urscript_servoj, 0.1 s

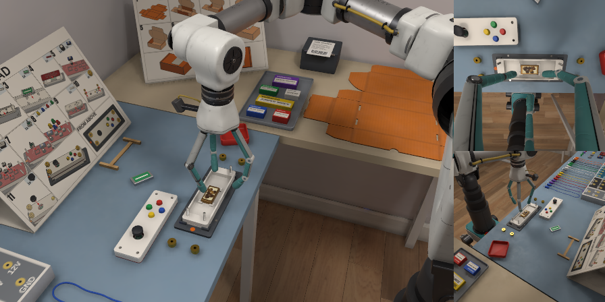R joints 105 33 -97 105 -85 85 8, 478 -37 867, 0 0 -100, -44 -90 0, 65, tips 0 -39 199, 34 20 199, -34 20 199. Torso joints 256. Base. Camera 197 564 1470, 31 -72 -62, -92 -40 1
servoj([1.8291, 0.5694, -1.6946, 1.8363, -1.4815, 1.4900, 0.1389])
rq_move(160)
set_thumb([0.000, -0.039, 0.199])
set_index([0.034, 0.020, 0.199])
set_middle([-0.034, 0.020, 0.199])
set_torso([0.256])
set_base([0.000, 0.000, 0.0000])

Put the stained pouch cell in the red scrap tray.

servoj([1.8296, 0.5687, -1.6963, 1.8374, -1.4824, 1.4915, 0.1457])
rq_move(159)
set_middle([-0.034, 0.019, 0.199])
set_base([0.000, 0.000, -0.0002])
